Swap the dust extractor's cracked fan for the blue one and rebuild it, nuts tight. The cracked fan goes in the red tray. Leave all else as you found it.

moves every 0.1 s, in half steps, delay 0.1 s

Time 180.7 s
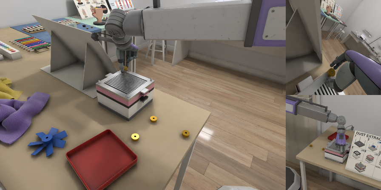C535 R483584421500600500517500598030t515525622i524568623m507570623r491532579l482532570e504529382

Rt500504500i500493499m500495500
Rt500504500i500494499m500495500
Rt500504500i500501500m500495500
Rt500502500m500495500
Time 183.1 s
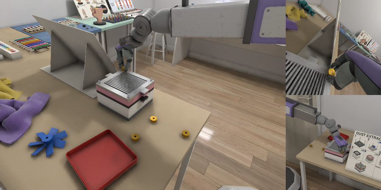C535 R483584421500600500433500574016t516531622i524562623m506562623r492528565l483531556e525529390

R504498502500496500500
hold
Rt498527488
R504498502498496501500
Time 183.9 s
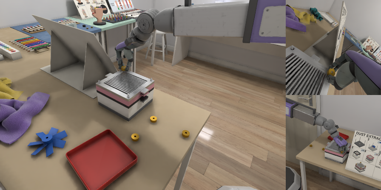C535 R483584421500600500423500564016t514531622i524561623m506562623r492528565l483531556e528529392

R504498502500480500500
R504498502500484500500
hold
hold
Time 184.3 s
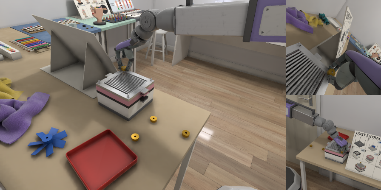C535 R483584421500600500415500552016t514531622i524561623m506562623r492528565l483531556e529529395

hold
R504496502500502500500t501514495i499493498m500492497r500500499
R504496502500512500500t499500500i500499500m500501500r500500501l501500500
R503496501499546498500t500499500i500501500r499500500l500500499
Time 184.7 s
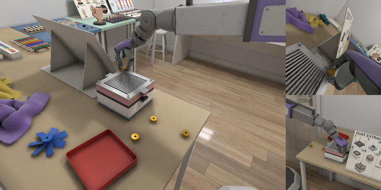C535 R483584421500600500415500553017t514531622i524562623m506563623r492528565l483531556e529529395

R503496501499582498500r500500499l499500500
R501498502500602500500t500499500i499500500m500500499r500500499l500500501
R501498502503606501500i499501500m500500499l500500501
R501498502502606499500t500495500i499505500m500505500r500500501
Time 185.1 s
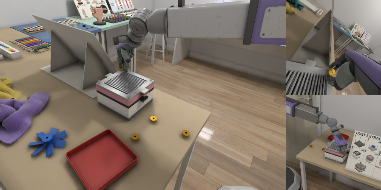C535 R483584421500600499459501591021t513528622i524564623m506564623r492528565l483531556e522529387

R503498501502602499500t501493500i499510500m500507500r500501505l500499505
R500498500502570499500i500507499r500501506l500500509
Rt501499500i500503499l500501510
R502498499i500499499m501500500r500501503l500501508
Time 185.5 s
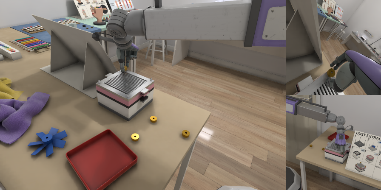C535 R483584421499600500517500599034t514522622i524572623m506571623r492529570l483531562e506529382

Rt501502500i500499500r500501503l500501504
Rr500501503
Rr499501503l500501502
Rt500503500i500499500m500497500r499501503l500501504
Rt500505500i500496500m500495500
Rm500495500
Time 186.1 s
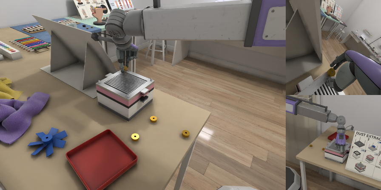C535 R483584421500600500517500599031t515524622i524571623m507570623r491531576l482532568e505529382

Rt500504500i500496500m500495500
Rt500504500i500496500m500495500
Rt500502500i500496500m500499500
Rt500499500i500496500
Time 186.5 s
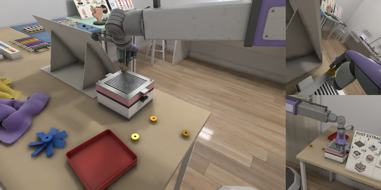C535 R483584421500600500517500599022t515529622i524566623m507565623r491531578l482532570e505529382

Ri500496499
Rt500504499i500499500m499497499
Rt501513496i499497499m499493497r500499497l501500498
Rt502518495i499494499m499491497r500499496l502499496
Ri499493498
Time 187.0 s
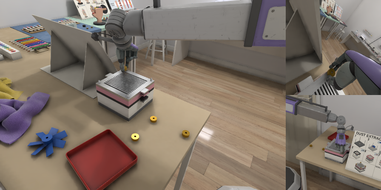C535 R483584421500600500517500599019t515530622i524563623m506564623r491531577l482532569e505529382

R503498501500480500500r500499496l502500496
R503498501500438500500t501515495i499493498m500491497r500499496l501499496
R503498501500406500500t501517494i499493498m500491496r500499496l501499496
R503498501500392500500t500519493i499492498m500490496r500499496l501499496
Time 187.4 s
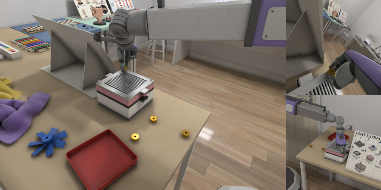C535 R483584421501600500497500600017t517531622i524562622m506563623r491530573l483531564e510529382

R503498501499392503500t500520492i498491498r500499496l501500496
R503498501499396503500t499520492r500499496
R504498502499410503500m500489496r500499496l500500498
R502498503500446504500i499490497r500500496l500500498
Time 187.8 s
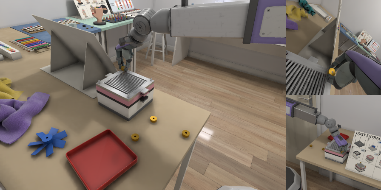C535 R483584421501600500428501570017t517531622i523562623m506563623r492529569l484530559e526529391

hold
Rt498520492m500490496r500500496l500501499
hold
Rt499514496i499495499m500493498r500500498
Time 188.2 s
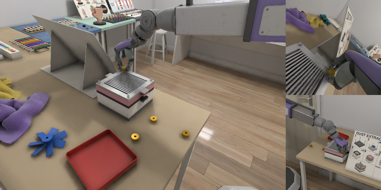C535 R483584421500600500414500551017t517531622i524562622m506563623r492528565l483531557e529529395

R503496501500504500500t500503499i500499500m500498499r500500501l500500501
R503496501499520498500t500499500i500501500m499500500l500499501
R503496501499554498500m500501500
R503498501500586500500t500499500
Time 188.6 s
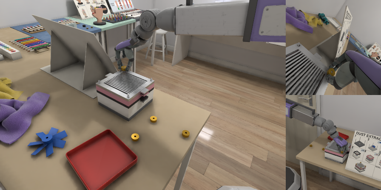C535 R483584421500600500417500556019t517530622i524563623m506564623r492528566l483531557e529529394

R500498500501602502500i499500500m500501500
R500498500502606499500t500496500i499503500m500503500
R501498502502608499500t500495500i499506500m500506500r500500503l500500505
R501498502502598499500t499496499i500507500m500505499r500500505
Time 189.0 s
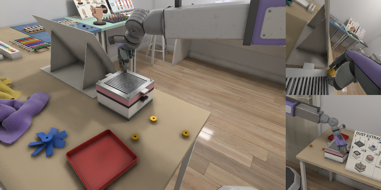C535 R483584421500600499481501598025t516527622i524566623m506567624r492528566l483530557e512529383

R500498500503558498500t499498500i500504500r500502508l500501510
R502498499501522497500t499500500i500501500
Rr500502505l500501504
Rl500501502
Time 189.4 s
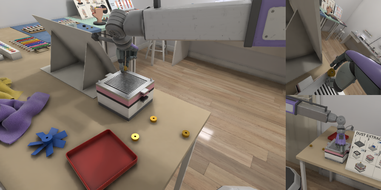C535 R483584421500600500517500598032t516524622i524571623m506571623r492530574l482531566e505529382

R502498499t500503500m500499500r499501503l500502504
Rt500505500i500496500m500496500
Rt500505500l500501503
Rt500505500i500496500m500496500
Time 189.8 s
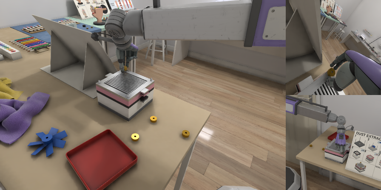C535 R483584421500600500517500598029t515526622i524570623m506569623r491531578l482532570e504529382

Rt500504500i500496500m500496500
Rt500505500i500496500m500496500
Rt500499500i500496500m500496500
Rt500505498i500498499m500499499r500500499
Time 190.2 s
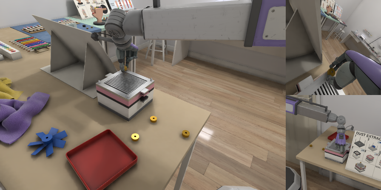C535 R483584421500600500517500598021t515529622i524565623m506565623r491531579l482532570e504529382

Rt501513496i499495499m500495498r501499496l501500498
Rt502522492i499492498m500492497l501499496
R503498501500490500500t502522491i498491497m500491496r500499496l502499496
R501498502500450500500i498490497m499490496r500499496l502499496
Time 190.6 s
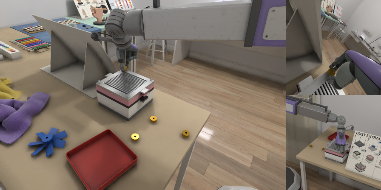C535 R483584421500600500517500599018t515531622i524564623m506564622r492531576l482532567e504529382

R501498502500412500500t502521492r500499496l502500496
R503498501499394503500r500499496l501499496
R504498502499392503500r500499496l501499496
R503498501499394503500i499490498r500499496l500499496
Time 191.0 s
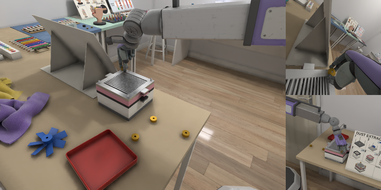C535 R483584421501600499456501590017t516532622i523564622m505563622r492530572l484531562e517529384

R501496502499402503500
R501496502500436504500t500520492r500499496
R501496502500474504500r500499496l500501498
hold
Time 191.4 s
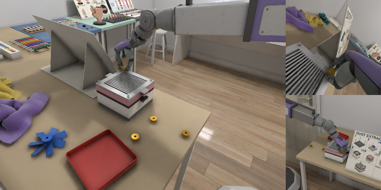C535 R483584421500600500414500552016t517532622i524563623m505563622r492528568l484530559e529529395

Rr500500496
Rt499517494i499492498m501493498r500500498
R501496502500502500500t500506498i499497499m500497499r500501500
R501494502500510500500t500499500i500501500m499500500r500500501
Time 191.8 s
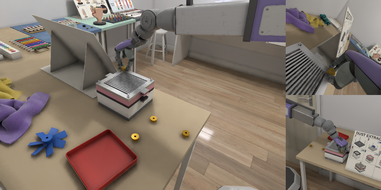C535 R483584421500600500414500552017t517531622i524563623m506563622r492528566l483531557e529529395

R500496500500544500500m499500500r500500501
R500496500500578500500i500501500m500501500
R502498499500598500500t500500499i500501500m500502500
R500498500502606499500t501499500i500502500m500503500
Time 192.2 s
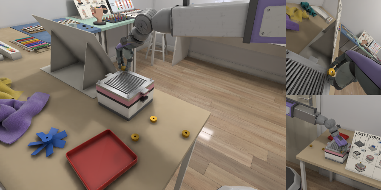C535 R483584421500600499440501580021t515529622i524565623m505564623r492528567l483531557e526529390

R500498500502610499500t501495500i500505500m500506500r500500503l500499504
R501498502502604499500t500496500m501505500r499501506l499500504
R500498500503572498500t499497500l499501509
R500498500503532498500r499502507
